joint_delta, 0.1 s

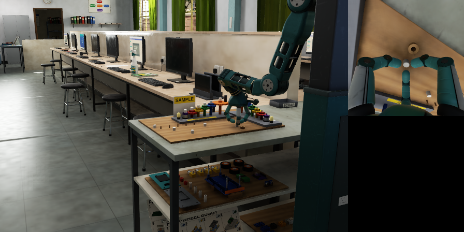R joints -16 13 85 -40 -106 -84, 441 31 794, 0 0 -100, -1 100 0, 24, tips 0 -20 136, 18 10 136, -17 10 136. Torso joints 714. Base. Camera -960 968 1241, 89 -38 -24, -40 -92 0

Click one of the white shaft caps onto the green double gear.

R500500474505520518490t500505500i496498500m506497500 B500500500
